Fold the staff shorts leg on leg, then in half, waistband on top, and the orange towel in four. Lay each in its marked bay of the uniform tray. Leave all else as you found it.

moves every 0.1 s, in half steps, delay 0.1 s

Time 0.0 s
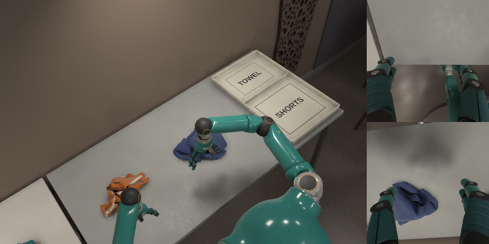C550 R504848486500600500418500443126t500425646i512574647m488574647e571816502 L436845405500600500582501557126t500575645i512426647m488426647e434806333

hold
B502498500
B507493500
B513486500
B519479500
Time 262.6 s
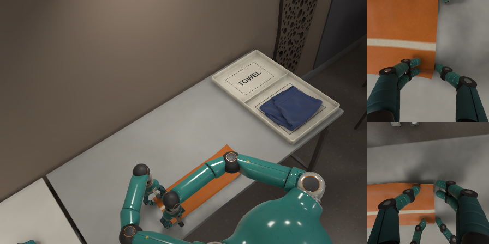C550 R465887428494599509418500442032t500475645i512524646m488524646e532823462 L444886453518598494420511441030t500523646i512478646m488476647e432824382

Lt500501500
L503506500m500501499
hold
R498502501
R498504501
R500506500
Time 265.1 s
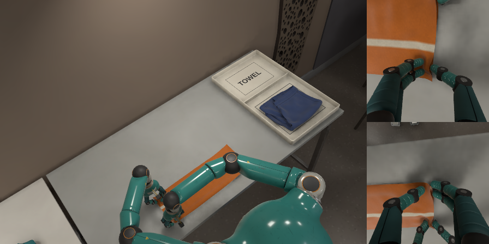C550 R464888429494599509418500442014t500485644i512514645m488518647e532824461 L444887453519598494420512441013t500514644i512483646m488485645e432825382

Rt500501500i500501501m500497499 Lt500500501i500503500m500501501
R500504500t500504499i500498500m500494498 Lt500496499i500506498m500504499
Rt500504499 Lt500493497i500509497m500507498
R500506500t500505499i500497500m500495499 Lt500491496i500509497m500509497
Rt500509497i500493498m500492498 Lt500489495i500510497m500510497
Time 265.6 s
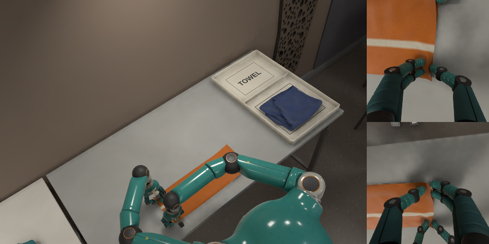C550 R464888429494599509418500442008t500488643i512513645m488513645e532824461 L444887453519598494420512441004t500509642i512489644m488489644e432825382

Rt500513494i500489496m500489496 Lt500488495i500510497m500510497
Rt500517491i500485494m500486494 Lt500486493i500511495m500513495
Rt500515493 L500506500
R500504500t500513494i500489496m500489496 Lt500488494i500510496m500511496
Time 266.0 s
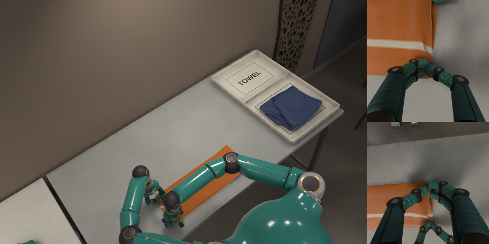C550 R464889429494599509418500442000t500494642i512508644m488509644e532824462 L444887453519598494420512441000t500504641i512493643m488494643e432825382

Rt500511494m500490496 Lt500490496i500509497m500508497
R499506498t500510495i500491497m500491497 Lt500491496i500508497
Rt500509496i500492498m500492497 Lt500492497i500507497m500506498
R500506500t500508496i500494498m500493497 Lt500494498i500506498m500505499
Rt500510495i500492497m500491496 Lt500492496i500508497m500507498
Rt500518490i500486494m500484493 Lt500484491i500514493m500513494
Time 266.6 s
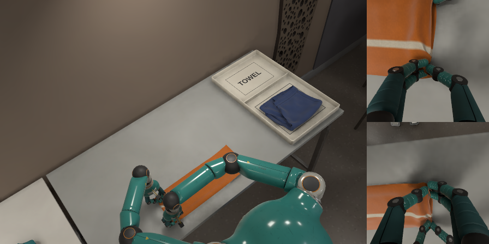C550 R464888429494599509418500442000t500494642i512507644m488508644e532824461 L444887453519598494420512441000t500504642i512493644m488495644e432825382

Rt500519489i500485493 Lt500483490i500516493m500515493
hold
Rt500519489i500485493m500484493 Lt500483490
hold
Li500516492
hold
Lt500482489
R502504499 L499504498
R503494500 L500496500
R504482502499498498500 L503486503496500501500
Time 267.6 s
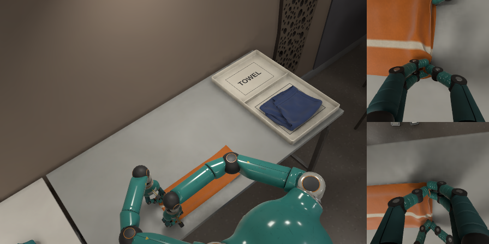C550 R464888429494599509418500442000t500495642i512506644m488507644e532824462 L445887453519598494420512441000t500504642i512494645m488496643e432825382

R507470502t500519489 L507472508
R511462506t500514493i500490496m500489495 L509464511495500504500
R515460508t500505498i500499500m500493497 L513462512495502504500t500485491i500514493m500512494
R518462511t500502500i500501501m500494498 L516464512494502502500t500487493i500512494m500510496
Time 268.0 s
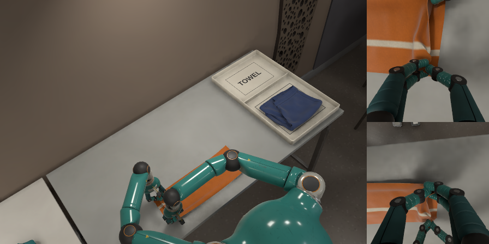C550 R466881430494599508419500442000t500499641i512501642m488507645e533820465 L446881455517598491420509441000t500503642i512494645m488496643e433822386

R519464513t500503499 L519466515496500501500t500492497i500508497m500505498
R519466515i500499500m500493497 L522468518496500501500t500495498i500505498m500503499
R518472514i500498500m500492497 L520474517i500506498
R516478512t500504499 L518478514498500501500m500504499
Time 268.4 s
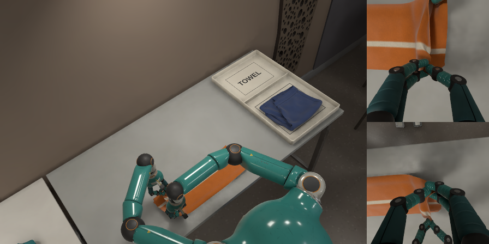C550 R470874433494599508419500442000t500499641i512502643m488507646e536817470 L450873458516598488419506441000t500504642i512493645m488496644e435819391

R514484509 L514484509498500501500
R509490508t500505498i500497499 L509488508
R504494505m500491496 L507496505t500494497i500507497
R501498502
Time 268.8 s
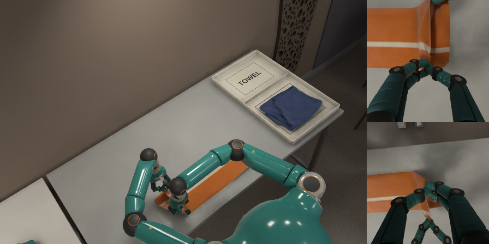C550 R473871435494599508419500442000t500499642i512502644m488507646e538815472 L453870460515598487419505441000t500504643i512493645m488496644e436818393

Rt500505498
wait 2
Ri500496499
L499502498
R496504495 L492512494502500499500
R492508494 L485524489503500497500
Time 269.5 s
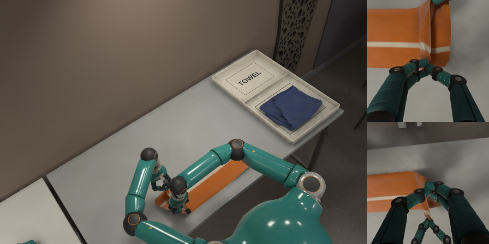C550 R473871435494600508419500442000t500499642i512502644m488507646e537815472 L453871460516598487419505441000t500504643i512493645m488496644e436818393

R491510492500502500500t500506497m500490496 L482528486505500496500
R491510492 L484528488505500496500m500504498
R491510489 L484528488506500498500
R489510491 L484528488507498496500
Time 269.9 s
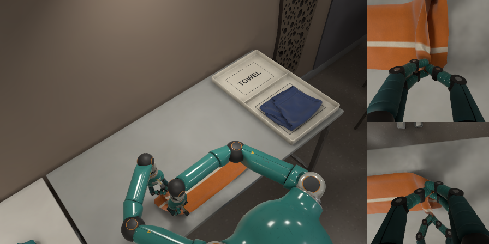C550 R471873433495600508418500442000t500499642i512501644m488507646e536817469 L450877457518598490419509442000t500504643i512493645m488496644e434821388

R493508492t500507496i500495497m500489495 L484524488506498495500
R495508494t500510495i500493497m500487494 L486518491505498496500t500491495i500509496m500506497
R496508495t500512494i500491496m500485493e499496496 L489516494506498498500t500488494i500511495m500508496
R498506494t500515492i500489495m500483492 L489518494507500496500t500486492i500513494m500510495
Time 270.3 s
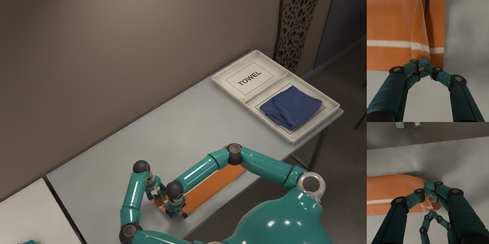C550 R469875432495600508418500442000t500499642i512501644m488507647e535817467 L447881455521598494421514441000t500504643i512493645m488496644e432823383

R496506493t500517490i500488493m500481490 L488518492506500495500t500484491i500515493m500512494
R496506493498500501500t500519488i500486492m500478489 L486516493505498496500t500483490m500513494
Ri500486492m500478488 L489510496505498496500t500490494i500510495m500507496
L494502500506498495500t500501499i500501499m500498500
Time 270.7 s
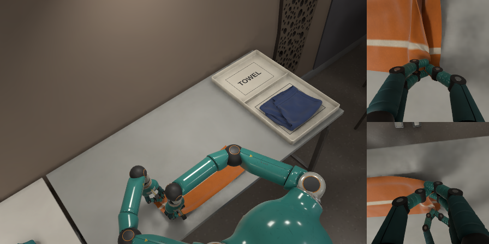C550 R468876431494600508418500442000t500501642i512500644m488507647e534818467 L445885453525597498421519441000t500504643i512494645m488497644e431825379

R502498496t500518488i500486492 L494498500506498495500t500517502i500486501m500483502
L494498500505498496500t500511503i500493502m500490503
Rm500480489 L493496495505498493500t500518503i500485502m500483502
Rt500513492i500490495m500485492 L494494490506500489500t500507501i500494501m500494501
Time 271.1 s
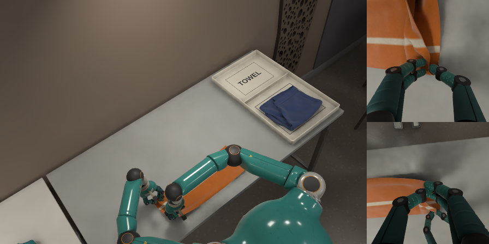C550 R468876431494600508418500442000t500501642i512500644m488504646e534818466 L444884453529596502423524441013t500515645i512485646m488486646e430825376

Rt500508496i500494497m500489495 L492492488506498489500t500512500i500488500m500488500
Rt500505498i500496499m500492497 L492492488508498491500t500502500i500497500m500497500
L494492490509498489500t500509500i500491500m500490500
Rm500491496 L494494490506498489500t500509500i500491500m500491500
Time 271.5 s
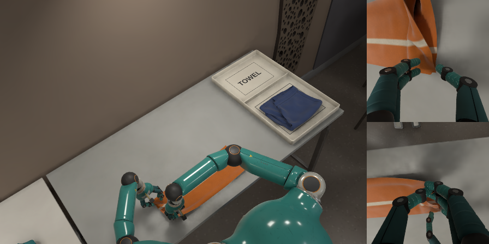C550 R468876431494600508418499442000t500500642i512502645m488505646e534818466 L442883451536593508426534442032t500525646i512476647m488476647e429825371

Rt500506497i500494497 L496496493m500491500
L497498497502500499500
L500500500
hold
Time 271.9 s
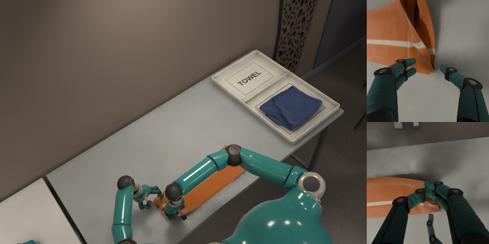C550 R468876431494600508418499442000t500500643i512502645m488504647e534818466 L442882449539591510428538442050t500534645i512467647m488467647e429826369

hold
hold
R501496502 L504500499500500497500t500502500i500498500m500498500
R503490503 L509500495t500504500i500496500m500496500
R503484503 L513500494500498497500i500496500
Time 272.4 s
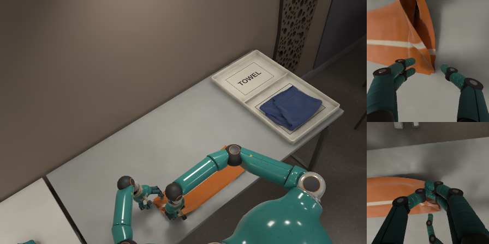C550 R468875431494600508418499442000t500500643i512502645m488504647e534817467 L443882449541591510428539442053t500536645i512466647m488466647e429826369

R504482505502500499500 L516500494502498496500t500503500i500496500m500496500
R504482505 L517500493502500496500t500504500i500495500m500496500
R504482505 L517500493502500496500m500496500
R504484505 L516500494502498496500t500505500i500495500m500495500
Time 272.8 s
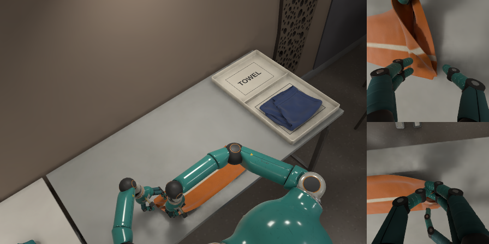C550 R469871432494599508418500442000t500500643i512502645m488504647e535815467 L446882448543590512430541442062t500540645i512461647m488461647e429826366

R503486503 L512500495
R501490502 L509500495500500497500t500503500i500497500
R501492502 L506500498t500502500
Lm500499500
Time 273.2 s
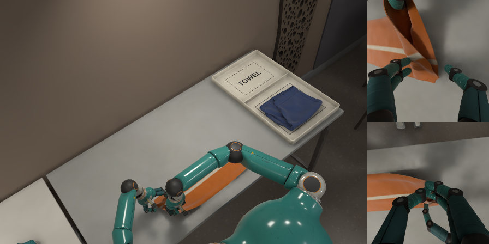C550 R470869433495600508418500442000t500500643i512502645m488504647e535814468 L448882447544589513431543442069t500543645i512458647m488458647e429826365

hold
hold
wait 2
L501500502495500497500
L505502503488500492500
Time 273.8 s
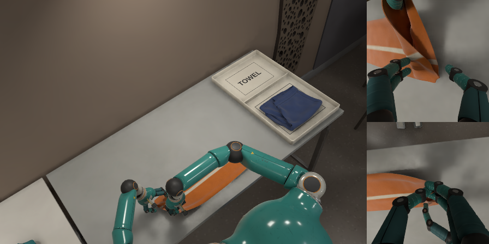C550 R470869433495600508418500442000t500500643i512502645m488504647e535814468 L449882447545588511431543441070t500544645i512457647m488458647e429826366

L504502505485500492500
L504502505483500493500
L505502503483502493500
L505502503486502493500
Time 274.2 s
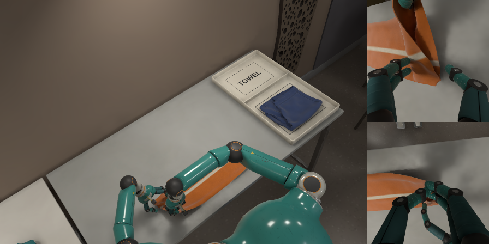C550 R470869433495600508418500442000t500500643i512502645m488504647e535814468 L450882448551586499434539436070t500544645i512457647m488457647e430828373

hold
L500500500497500500500
hold
hold
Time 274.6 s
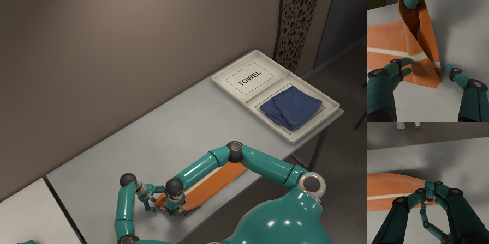C550 R470869433495600508418500442000t500500643i512502645m488504647e535814468 L450882448552585497434538435070t500544645i512457647m488457647e430828375

hold
L500504500
L500506500
L500506500
L500500500
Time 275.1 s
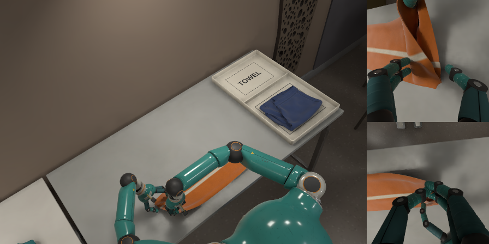C550 R470869433495600508418500442000t500500643i512502645m488504647e535814468 L450883448552586497434538435069t500544645i512457647m488457647e430828375

hold
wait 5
L503500503
L508500506
L512500511
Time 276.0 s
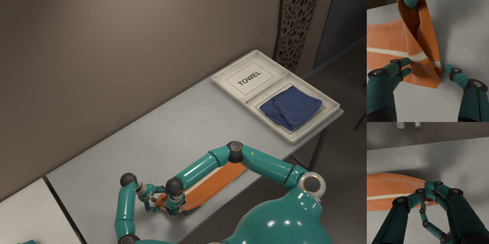C550 R470869433495600508418500442000t500500643i512502645m488504647e535814468 L451883448552585497434538436070t500544645i512457647m488457647e430828376

L513500512
L516500512
L516500512
L516500512
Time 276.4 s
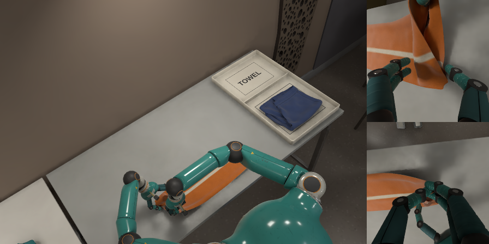C550 R470869433495600508418500442000t500500643i512502645m488504647e535814468 L454883451552586497434538436070t500544645i512457647m488457647e431829378

L515500511
L512500511
L511500509
L508500506
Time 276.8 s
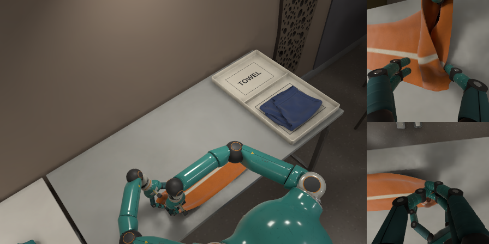C550 R470869433495600508418500442000t500500643i512502645m488504647e535814468 L457883453552586497434538436070t500544645i512457647m488457647e432829380

L507500505
hold
hold
hold
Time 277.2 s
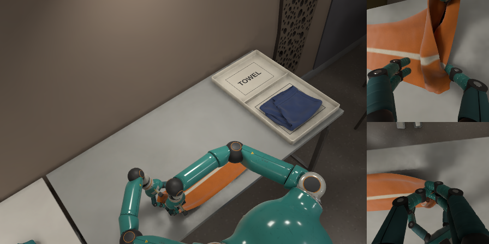C550 R470869433495600508418500442000t500500643i512502645m488504647e535814468 L458883454552586497434538436070t500544645i512457647m488457647e432829381

R496508495
R492516494 L500498503499500498500
R491520492
R492520491 L501500504
R492518491 L501500504
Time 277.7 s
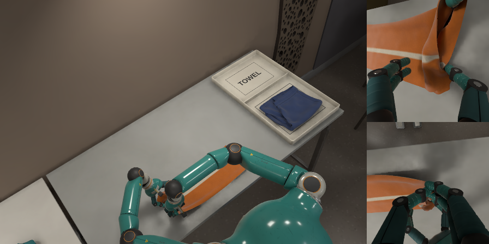C550 R468873431495600508418500442000t500500643i512502645m488504647e534816466 L458882454552585497434538435070t500544645i512457647m488457647e432830382

R492518494 L500498503
R493518495 L498496504504500502500
R493518495 L495496507505500503500
R495516494 L495498507505500503500
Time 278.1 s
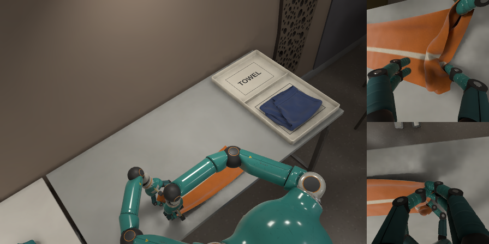C550 R466876430495600508418500442000t500500643i512502645m488504647e533818464 L458882455552586498434539436070t500544645i512457647m488457647e432829382

R496516495 L495498507505500503500
R496516495 L495498507507500505500
R496516495 L495496507507500505500
R497510497 L497498505
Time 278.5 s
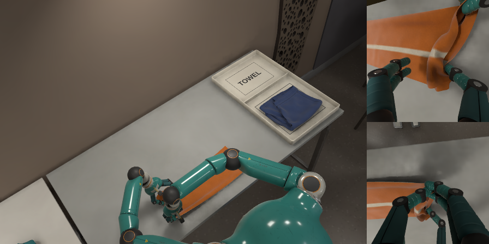C550 R465880429495600508418500442000t500500643i512502645m488504647e532820463 L457882457549587502432540438070t500544645i512457647m488457647e432829381

hold
L500500500
hold
R500498500
R500488503 L502502496497500500500
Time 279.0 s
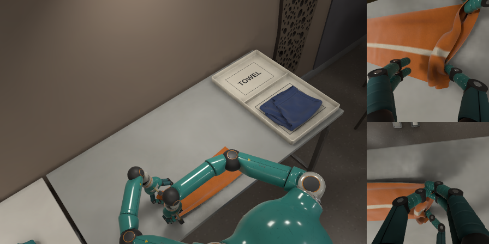C550 R465880429495600508418500442000t500500643i512502645m488504647e532821462 L456881457549587503432540438070t500544645i512457647m488457647e432829381

R500478503498500501500 L503504495495500497500
R501474502 L503504495495500497500
R503474503 L503504495495500497500
R501474504 L503504495495500497500
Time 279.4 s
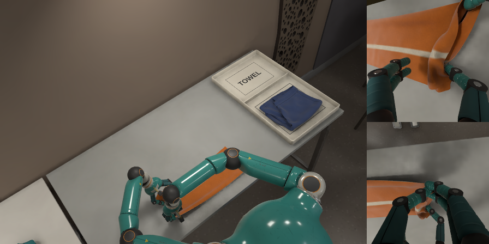C550 R466875429494600508418499442000t500500643i512502645m488504647e533818463 L457882456550586500433539437070t500544645i512457647m488457647e432829382

R501476504 L503504495495500497500
R500478503 L503502495493500495500
R501478502 L503502495493500495500
R501480502 L503500495495500494500
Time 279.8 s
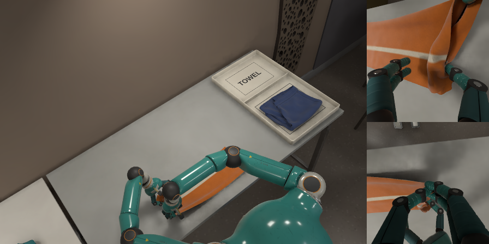C550 R466870430494600508418499442000t500500643i512502645m488504647e533815464 L458883455553585496434538435070t500544645i512457647m488457647e432830383

R500480500 L505500493495498494500
R498480501 L503500495495498494500
R500480503e503480500 L503500495495500494500
R500480503e503480500 L505502496495500494500
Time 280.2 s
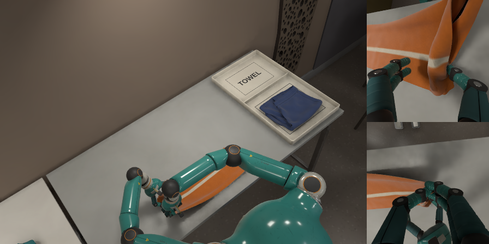C550 R466866430494600508418499442000t500500643i512502645m488504647e533812464 L459882453557582493437538433070t500544645i512457647m488457647e433831383

R501482502 L505502496495500494500
R500490500
R500494500
hold
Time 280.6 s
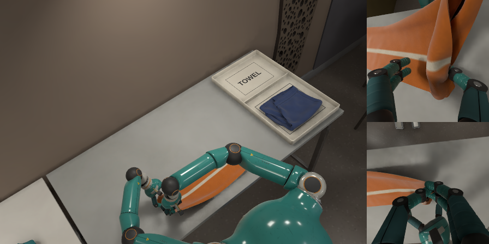C550 R466863430494600508418499442000t500500643i512502645m488504647e533811464 L459883453559580491438538432070t500544645i512457647m488457647e433831384

hold
R499510498 L497498503503500503500
R499518498 L497498505505500506500
R500522497 L495498507507500508500
R500520497 L495498510507500508500
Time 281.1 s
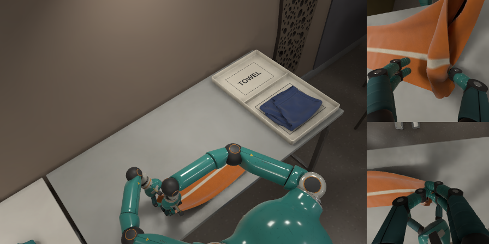C550 R466866430494600508418500442000t500500643i512502645m488504647e533812464 L459882454557582493436538433070t500544645i512457647m488457647e433831383

R499522498 L495498510508500509500
R499522498 L497496508508500509500
R500522497 L494496508508500506500
R499520496502498499500 L494496508507500505500
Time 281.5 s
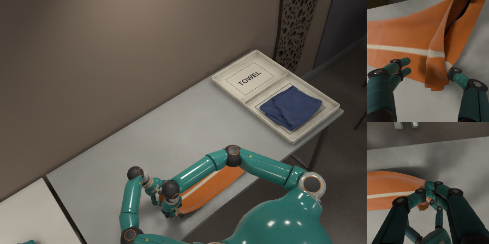C550 R465870430494600508418499442000t500500643i512502645m488504647e533815464 L458882456552586498434538435070t500544645i512457647m488457647e432829382

R497520497 L494496508507500505500
R499520498500500500500 L494496508508500506500
R499520498 L492496507508500506500
R499520498 L494496508507500505500
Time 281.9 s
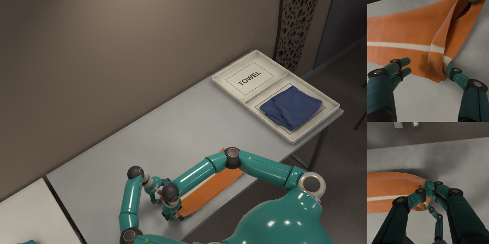C550 R465875429494600508419500442000t500500643i512502645m488504647e532818463 L456881457548588502432539437070t500544645i512457647m488457647e432828381

R500520497 L494496508507500505500
R499520498 L495496507507500505500
R499512498 L495498504505500503500
L498500501
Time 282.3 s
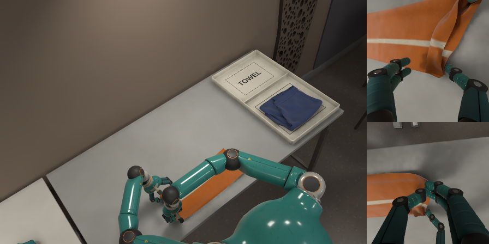C550 R465879429494600508419500442000t500500643i512502645m488504647e532820462 L455880459545589507431540439070t500544645i512457647m488457647e431828380

hold
hold
L497504497t500498500i500502500m500502500
R500500500 L493510492501500502500t500491499i500506499m500506499
L492512491503500503500t500495500i500505500m500505500
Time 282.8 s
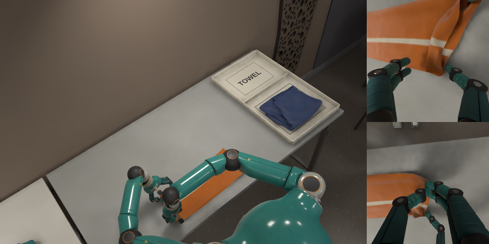C550 R465879429494600508419500442000t500500643i512502645m488504647e532820462 L454881459545589507431540440068t500543645i512458647m488458647e431828379

L492510491t500495500i500505500m500505500
L496508495503502500500t500495500i500505500m500505500
L503506500i500505500m500505500
L506504500500500500500t500495500i500505500m500505500
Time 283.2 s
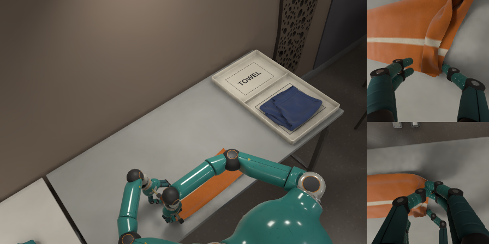C550 R465879429494600508419500442000t500500643i512502645m488504647e532820462 L453883457544589509430540441055t500536645i512464647m488464647e431829378

L506504500t500495500i500508500m500505500
L502504499i500505500m500505500
L499502498501500502500t500496500i500508500m500509500
L496500495503500503500t500496500i500505500m500505500
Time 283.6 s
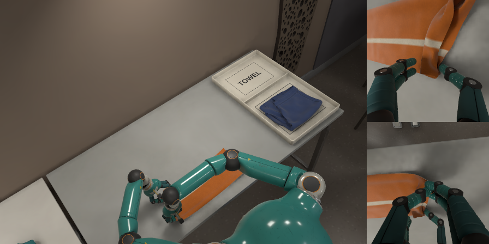C550 R465879429494600508419500442000t500500643i512502645m488504647e532820462 L454884457544590509430540441043t500531645i512471647m488470647e431829377

L496500495t500492500i500505500m500505500
L497500497500500503500t500496500i500505500m500505500
L496502498501500504500t500493500i500505500m500505500
L495502497i500505500m500505500
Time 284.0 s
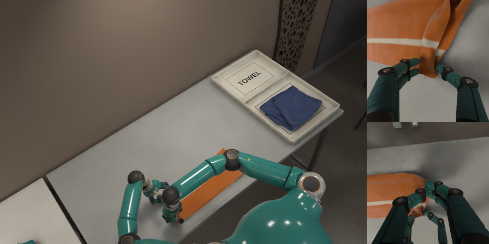C550 R465879429494600508419500442000t500500643i512502645m488504647e532820462 L453884457542590510429539441031t500524645i512477647m488477647e430828376

L496502495501500502500i500505500m500505500
L497500497t500496500i500505500m500505500
L497500497t500496500i500505500m500505500
L497500497t500496500i500505500m500505500
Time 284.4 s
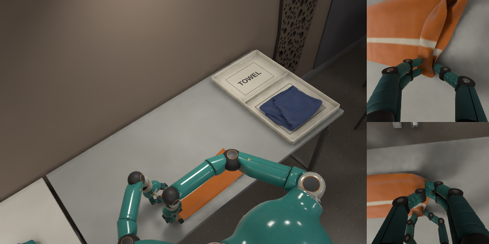C550 R465879429494600508419500442000t500500643i512502645m488504647e532820462 L452884456540591510429539441020t500519645i512483647m488482647e430828375

L497500497t500496500i500505500m500505500
L497498497t500496500i500505500m500505500
L495498497t500496500i500505500m500505500
Lt500496500i500505500m500505500
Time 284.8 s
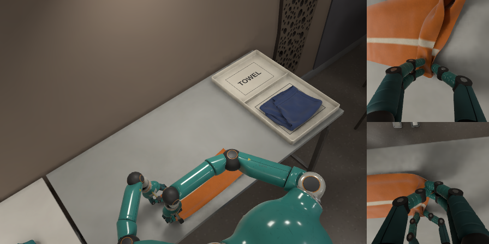C550 R465879429494600508419500442000t500500643i512502645m488504647e532820462 L452884455541591510429539441010t500515645i512488647m488488647e430828374

L497500497t500496500i500505500m500505500
Lt500496500i500505500m500505500
L499498498t500496500i500506500m500505500
Lt500496500i500506500m500506500
